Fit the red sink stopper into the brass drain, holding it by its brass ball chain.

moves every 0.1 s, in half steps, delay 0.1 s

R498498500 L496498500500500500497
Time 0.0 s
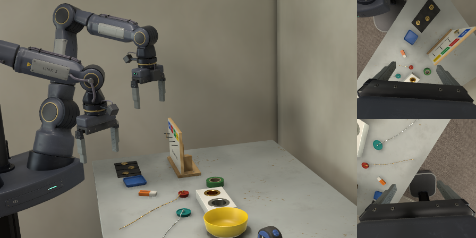C515 R434624632500600500432500427110e360540628 L469606711500600500568500573110e400531746

L498502496500504500500
L501508490500510500488
L506520479500522500500
L508534469500534500487
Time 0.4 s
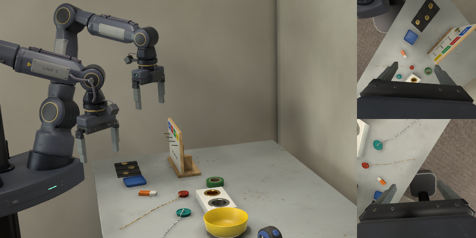C515 R435624632500600500432500427110e360540628 L470607710500600500571500570098e401532746

L511548458500546500500
L516558450500556498487
L518562446500562498500
L519564441500564500487
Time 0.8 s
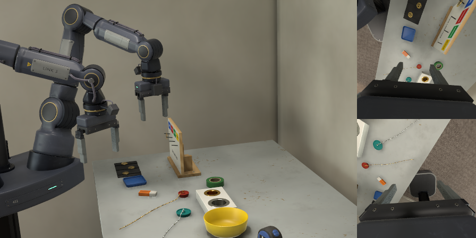C515 R435624632500600500432500427110e360540628 L473618701500600500591500542072e409532742

L519564441500564500500
L519564443498564498487
L518564444498564498500
L519564443500562498486
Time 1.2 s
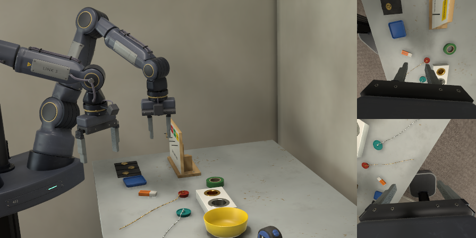C515 R435624632500600500432500427110e360540628 L478632689500600500600500497046e422535734

L519564443500562500500
L519570441500564500493
L518578448498560498500
L515586454498552498500
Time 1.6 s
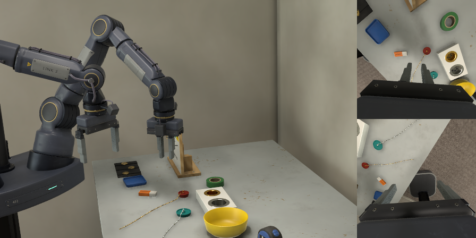C515 R435624632500600500432500427110e360540628 L482646678499600501589501454025e436542725

L510588463500542498500
L507580471500530498497
L504562481500520498500
L503538492500512500500
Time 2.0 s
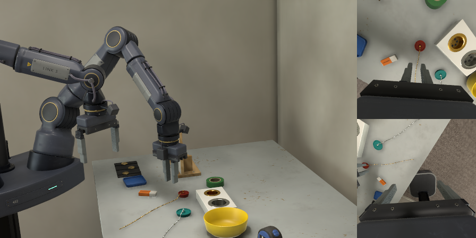C515 R435624632500600500432500427110e360540628 L485664671500600500573500431022e447552717

L500518496500506500500
hold
hold
hold
L498498500
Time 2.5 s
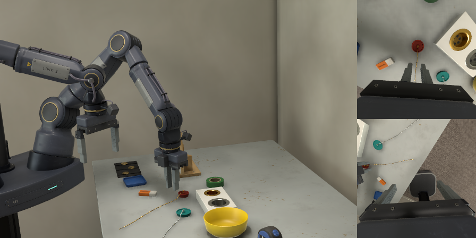C515 R435624632500600500432500427110e360540628 L485667670500600500570500428022e450555715

hold
L496496500
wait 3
L498506498
L500516498
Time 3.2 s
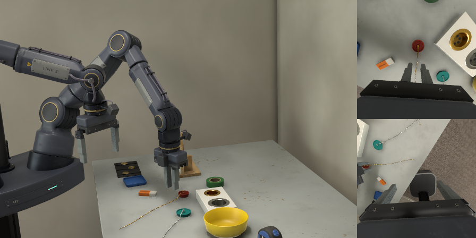C515 R435624632500600500432500427110e360540628 L485667670500600500570500428022e450555715

L500530500
L500538500
L500538498
L500532498
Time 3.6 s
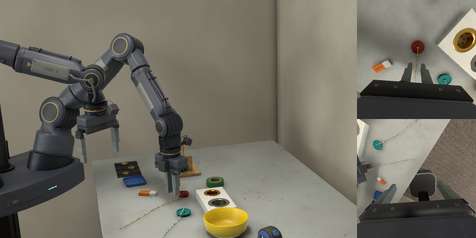C515 R435624632500600500432500427110e360540628 L485673670500600500570501428022e453558713

L498522500500498498500
L496514502
L496506500
hold
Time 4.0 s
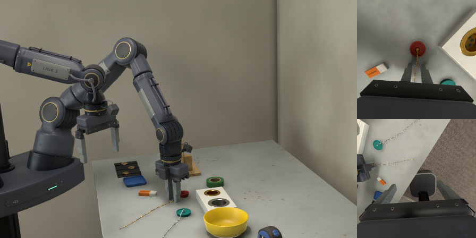C515 R435624632500600500432500427110e360540628 L485678670500600500571500429022e455561711

hold
L498500498500500500478
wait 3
L498500500
hold
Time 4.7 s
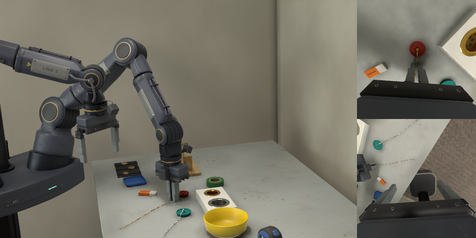C515 R434624632500600500432500427110e360540628 L485678669500600500571500429002e455561711

hold
hold
L503484508
L510466515
R496498500 L519450522
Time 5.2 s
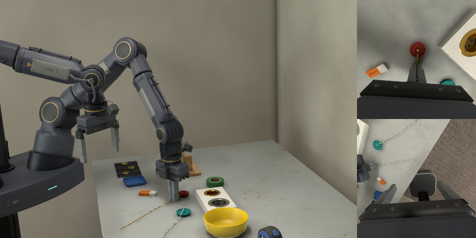C515 R435624631500600500432500427110e360540628 L486677670500600500570500429002e454560712

L523446525
L521448524
L514454518500502500500
L507460509
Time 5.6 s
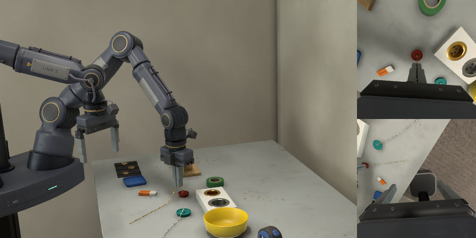C515 R434624632500600500432500427110e360540628 L490667675500600500570500429002e451556718

L502460504
L500456498
L504450496
L515454488
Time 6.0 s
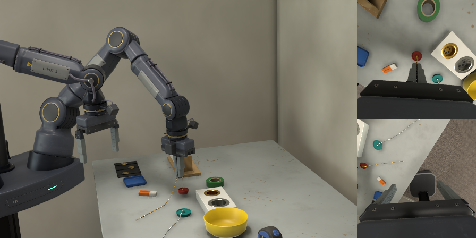C515 R434624632500600500432500427110e360540628 L492658676500600500570500429002e448552721

L530464478
L547480468
L560492461
L566500458500502500500
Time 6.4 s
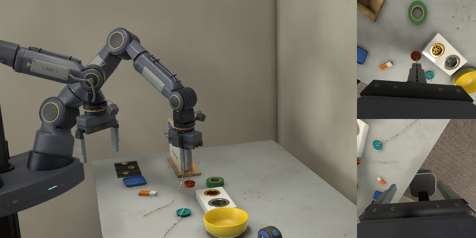C515 R434624632500600500432500427110e360540628 L499652671500600500570500429002e449553719

L566502458
L554504465
L539506475
L522504485
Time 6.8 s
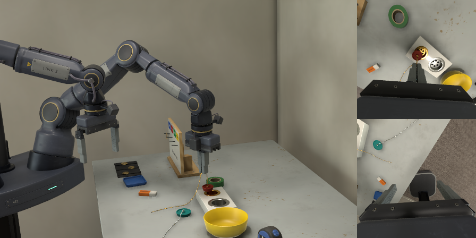C515 R435624631500600500432500427110e360540628 L512653663499600500569501428002e456563711

L511500491
hold
L500498500
hold
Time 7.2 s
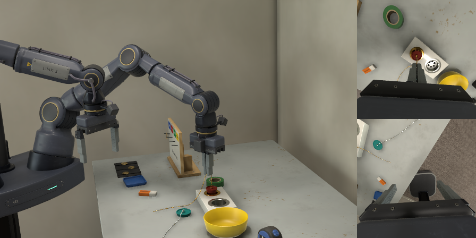C515 R434624632500600500432500427110e360540628 L514654662500600500569500428002e458566709

L498498500
hold
hold
hold
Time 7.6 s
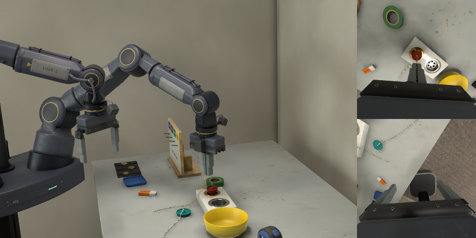C515 R434624632500600500432500427110e360540628 L515654662500600500569500428002e458566709

hold
hold
hold
L498500502
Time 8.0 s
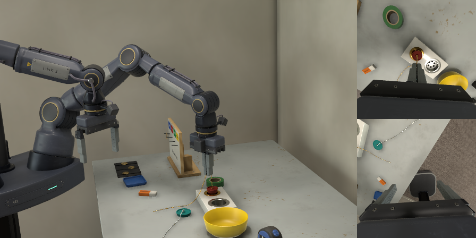C515 R434624632500600500432500427110e360540628 L515654662500600500569500428002e458566709

L498502502
L498504502
L496504502
L496504502
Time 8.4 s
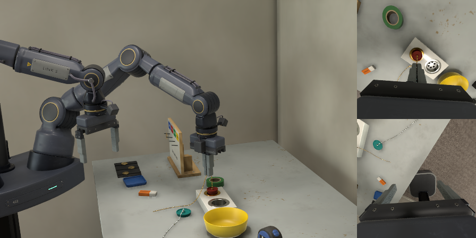C515 R434624632500600500432500427110e360540628 L515655662500600500569500428002e458567709

L498506500
L498508500
L498508500
L496506500
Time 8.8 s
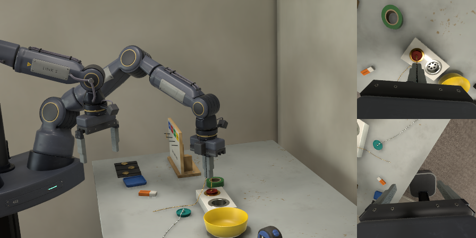C515 R434624632500600500432500427110e360540628 L515656662500600500569500428002e459567709

L496506500
L498508500
L498508500
hold
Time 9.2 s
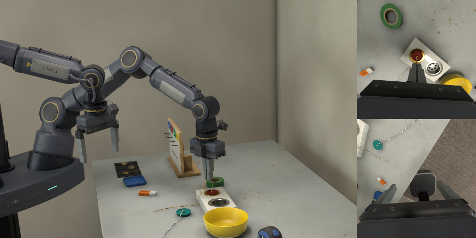C515 R434624632500600500432500427110e360540628 L515658662500600500569500428002e459568708

hold
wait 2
L493502495
L487506489
L478516480
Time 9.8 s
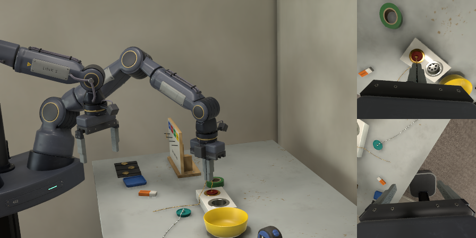C515 R434624632500600500432500427110e360540628 L514659662500600500569500428002e459568708

L473524477
L473534479
L478538482
L486532488
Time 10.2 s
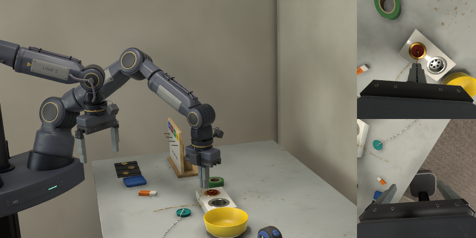C515 R434624632500600500432500427110e360540628 L510664658500600500569500428002e459569706

L491522493500500500521
L494508497
hold
hold
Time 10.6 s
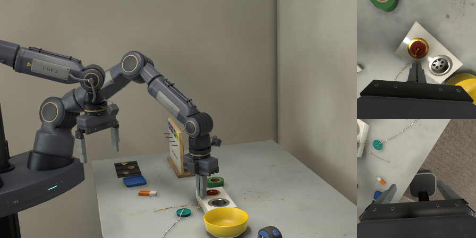C515 R434624632500600500432500427110e360540628 L508669656500600500569500428002e460571704

L498498500
hold
L498496500500500500503
L498486500
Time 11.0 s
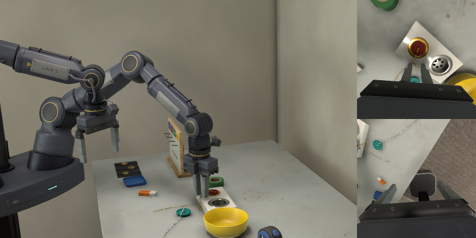C515 R434624632500600500432500427110e360540628 L508669656500600500569500428023e460571704

L496472500500500500514
L490448503
L483426508500500500516
L477416511
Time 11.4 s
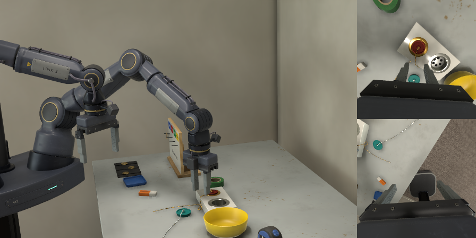C515 R434624632500600500432500427110e360540628 L508664656500600500569500428040e459568705

L473420513500500500507
L477440511
L485460506
L490480503
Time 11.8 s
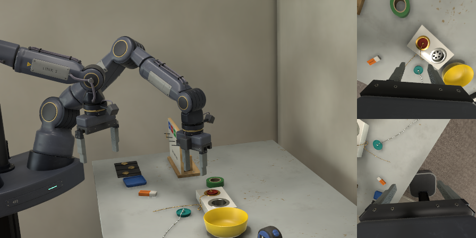C515 R434624632500600500432500427110e360540628 L504649659500600500569500428060e453559710

hold
hold
hold
hold
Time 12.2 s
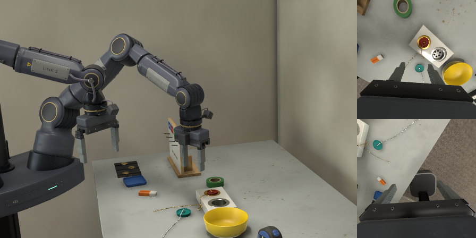C515 R434624632500600500432500427110e360540628 L503647659500600500569500428060e452557711

hold
hold
hold
hold
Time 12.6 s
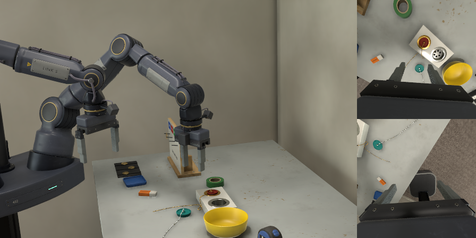C515 R434624632500600500432500427110e360540628 L503647659500600500569500428060e452557711

hold
hold
hold
hold
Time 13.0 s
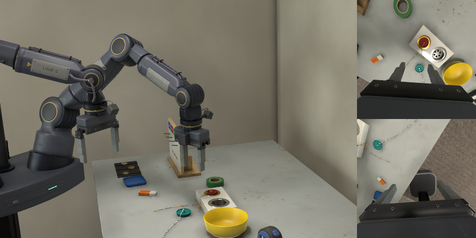C515 R434624632500600500432500427110e360540628 L503647659500600500569500428060e452557711

done
